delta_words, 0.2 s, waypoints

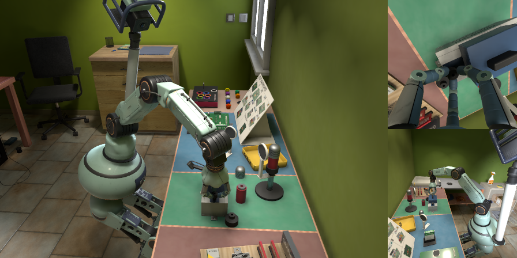R 64 721 836, 2 97 23, 82 -15 56, 17, tips 0 -15 145, 15 10 147, -13 10 145. Base. Camera 820, -1 48 88, 100 2 0

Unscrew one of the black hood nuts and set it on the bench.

R up 1 near 1 ccw 27 tipright 7 close 15t500510496i485488489m509489494 B500500500
